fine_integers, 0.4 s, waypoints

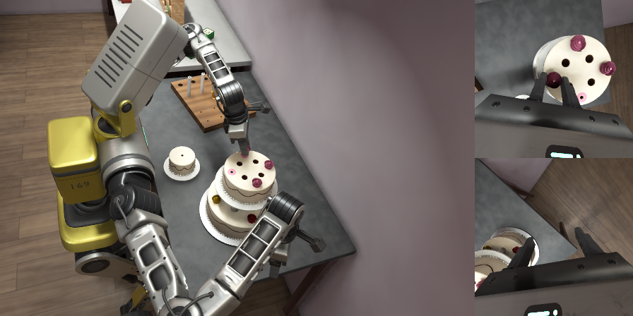R 358 -403 269, 12 -8 -99, -58 -82 -1, 80. L 412 -41 278, 31 -16 -94, -44 -90 1, 29. Base. Camera 24 -689 1062, 33 58 -74, 93 -35 14
35769,-40341,26915,29506,-9408,2104,7956,41248,-4126,27824,29368,-6759,5191,2918,0,0,0

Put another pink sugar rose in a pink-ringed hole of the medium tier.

35773,-40337,26921,29505,-9406,2106,7956,41232,-4182,25955,29363,-6772,5201,2714,0,4,-4
